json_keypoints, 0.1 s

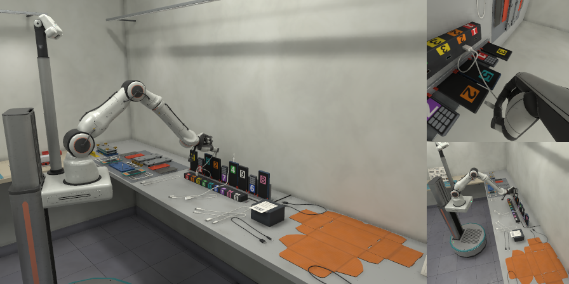R 848 274 979, 94 1 -34, -5 99 -11, 0, tips 24 56 155, 27 74 157, 9 64 89, -15 61 80, -31 59 72. Base. Camera 106 -1652 1538, 34 91 -24, 94 -35 -1
{"arm": {"points": [735.7, 272.4, 1020.5, 848.9, 263.9, 980.4, 847.9, 283.7, 978.2], "thumb": [24.1, 56.2, 155.4], "index": [27.1, 73.7, 157.1], "middle": [9.4, 64.1, 89.4], "ring": [-14.5, 61.0, 79.7], "little": [-31.1, 59.4, 72.3]}, "base": [0.0, 0.0, 0.000]}

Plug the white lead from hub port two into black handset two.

{"arm": {"points": [735.1, 276.6, 1017.5, 849.3, 269.3, 980.2, 847.6, 288.9, 976.5], "thumb": [25.7, 66.0, 150.3], "index": [28.5, 64.7, 152.1], "middle": [9.4, 64.1, 88.5], "ring": [-14.7, 61.2, 79.4], "little": [-31.0, 59.3, 72.1]}, "base": [0.1, -0.1, 0.000]}
